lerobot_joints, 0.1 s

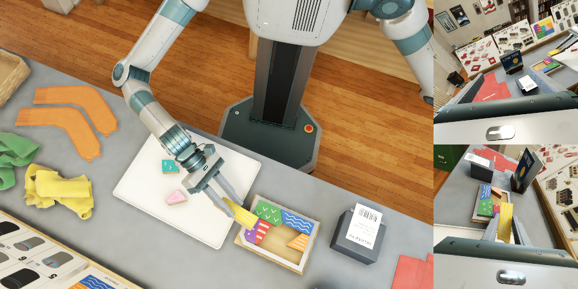R joints 38 35 -48 109 -117 51 -29, 637 -31 111, 39 74 -55, 92 -30 25, 35. L joints -1 37 59 134 86 -89 157, 453 483 342, 88 -34 -33, -42 -89 -19, 128. Torso joints 795. Base. Camera 905 39 1115, -40 -16 -90, -27 96 -4
{"right_j1.pos": 38.4, "right_j2.pos": 35.1, "right_j3.pos": -47.8, "right_j4.pos": 109.0, "right_j5.pos": -117.0, "right_j6.pos": 51.0, "right_j7.pos": -29.1, "right_grip.pos": 27, "left_j1.pos": -1.1, "left_j2.pos": 37.5, "left_j3.pos": 58.6, "left_j4.pos": 134.5, "left_j5.pos": 85.8, "left_j6.pos": -88.9, "left_j7.pos": 157.2, "left_grip.pos": 100, "t1.pos": 794.6, "forward.pos": 0.0, "left.pos": 0.0, "turn_left.pos": 0.0}

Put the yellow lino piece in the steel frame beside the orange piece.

{"right_j1.pos": 45.1, "right_j2.pos": 25.0, "right_j3.pos": -50.6, "right_j4.pos": 94.5, "right_j5.pos": -107.0, "right_j6.pos": 53.7, "right_j7.pos": -35.6, "right_grip.pos": 21, "left_j1.pos": -1.1, "left_j2.pos": 37.4, "left_j3.pos": 58.7, "left_j4.pos": 134.4, "left_j5.pos": 85.9, "left_j6.pos": -88.9, "left_j7.pos": 157.1, "left_grip.pos": 100, "t1.pos": 794.7, "forward.pos": 0.0, "left.pos": 0.0, "turn_left.pos": 0.0}
